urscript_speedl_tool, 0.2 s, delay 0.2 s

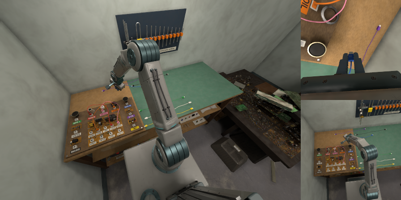R -282 608 610, -30 90 32, -77 -43 48, 13. Base. Camera 745, 0 78 62, 100 0 0

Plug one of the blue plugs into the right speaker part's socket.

speedl(in_tool([0.027, -0.067, -0.052, 0.12, -0.24, -0.62]), a=5)
rq_move(255)
set_base([0.000, 0.000, 0.00])
